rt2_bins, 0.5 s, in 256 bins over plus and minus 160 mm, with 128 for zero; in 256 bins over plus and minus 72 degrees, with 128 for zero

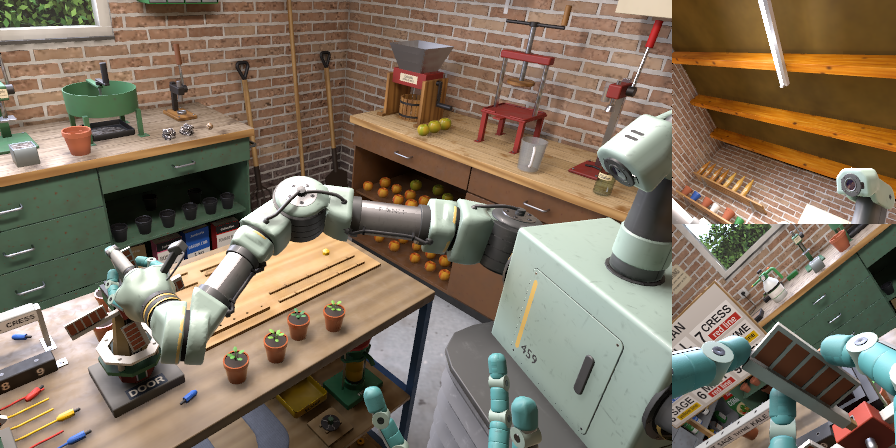R 694 -393 330, 44 -90 -2, -32 -14 -94, 41, tips 0 -32 145, 29 18 147, -18 9 148. L 340 117 474, 5 -56 83, -6 82 56, 142, tips 0 82 147, 71 -41 147, -71 -41 147. Base. Camera 557 379 813, -27 -84 -48, -96 28 5

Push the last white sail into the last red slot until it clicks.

0 133 121 126 129 129 128 207 128 128 128 128 128 128 128 128 128 128 128 128 128 128 128 0 128 128 128 128 128 128 128 128 128 128 128 128
